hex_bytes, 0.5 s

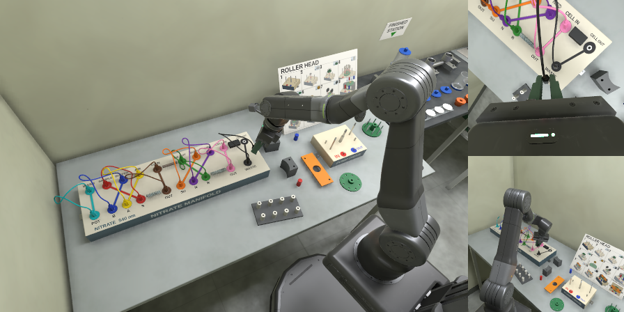R 122 835 668, -34 94 -6, 33 18 93, 14. Base. Camera 1009, 4 80 60, 100 -5 0

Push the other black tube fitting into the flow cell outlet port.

9CBBF684D8ABA9B45DFF7800800800
